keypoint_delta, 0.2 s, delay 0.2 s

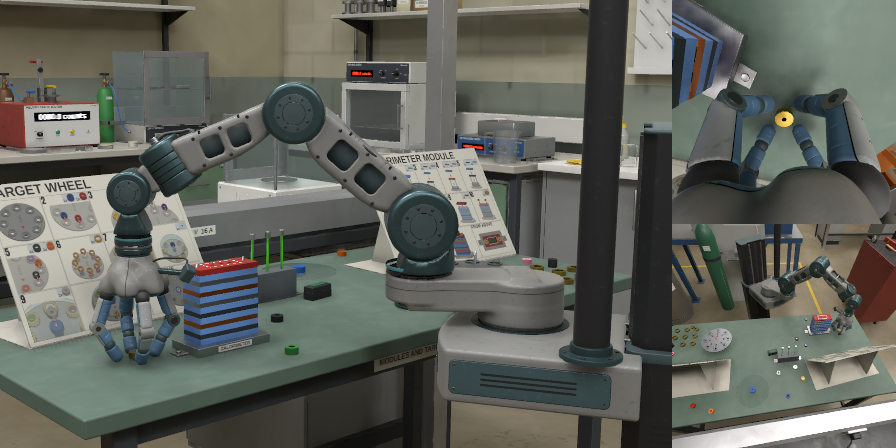R -324 464 1529, 0 100 0, -89 0 -46, 42, tips 0 -30 157, 31 0 158, 0 31 158, -31 0 158. Base. Camera 1342, 0 16 99, 100 -1 0

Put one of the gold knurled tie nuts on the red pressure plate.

R500501500473501486528501515t500509497i487500495m500487495r514500495 B500500500
